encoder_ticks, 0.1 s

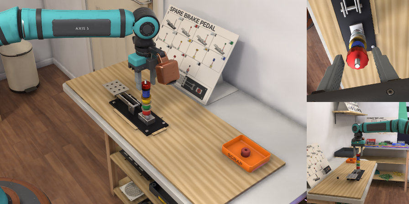R joints 47 6 89 0 86 64, 515 -478 181, 0 0 -100, 94 -35 0, 48. Camera -416 -1116 887, 69 45 -57, 54 -84 -1
2577,2116,3056,2049,3021,2777,48

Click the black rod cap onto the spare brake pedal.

2578,2116,3052,2049,3025,2777,48
